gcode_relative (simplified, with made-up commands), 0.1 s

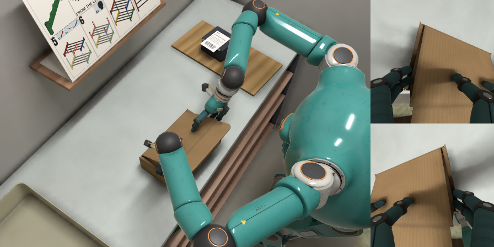R 438 36 131, 28 20 -94, -44 -84 -31, 81, tips 0 -50 145, 12 49 147, -12 48 147. L 493 210 128, 13 -31 -94, -7 -95 30, 81, tips 0 50 145, 12 -48 147, -12 -48 146. Base. Camera 229 743 1195, 21 -53 -82, -93 -37 0

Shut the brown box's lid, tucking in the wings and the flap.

T1 G91 G1 X-2.4 Y-2.7 Z7.0 A0.7 B-0.3 C1.2 S80.1
T2 G91 G1 X0.0 Y0.0 Z0.0 A0.0 B0.0 C0.0 S79.9
